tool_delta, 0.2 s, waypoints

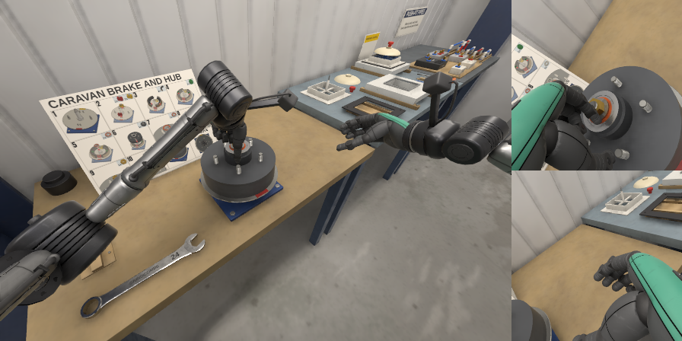R 219 277 412, -76 58 31, 39 1 92, 75, tips 15 2 125, 21 91 125, 4 92 126, -12 92 122, -28 93 108. L -48 305 394, -3 100 3, 13 3 -99, 23, tips 15 -19 124, 16 -70 125, 7 -43 74, -10 -40 66, -22 -39 59. Base. Head 0 36. Camera 485, 0 69 72, 100 0 0

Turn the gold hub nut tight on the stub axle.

R500500501500500500500t500500500i500500500m500500500r500500500l500500500 L491482501500500500501t500499500i498496500m500500499r500500499l501500499 B500500500
